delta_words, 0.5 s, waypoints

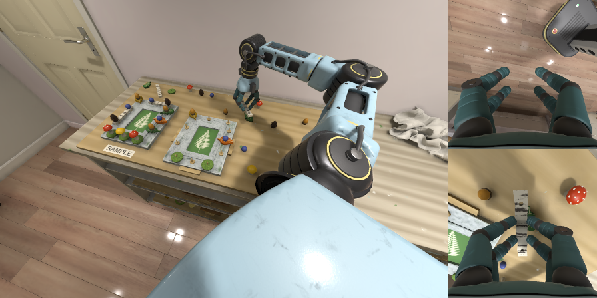R 94 412 548, 1 100 0, 96 -1 29, 14, tips 19 -16 130, 19 14 131, -19 14 131, -19 -16 131. L -462 372 -190, 0 100 0, 100 0 -7, 39, tips 19 27 131, 19 -28 131, -19 -28 131, -19 28 131. Base. Head -47 53. Camera 1343, 0 80 60, 100 0 0

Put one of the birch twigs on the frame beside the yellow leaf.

R left 84 up 3 near 33 ccw 41 close 14t500505498i500490496m500489496r500512496 L right 0 open 1t500500500i500500500m500500500r500500500
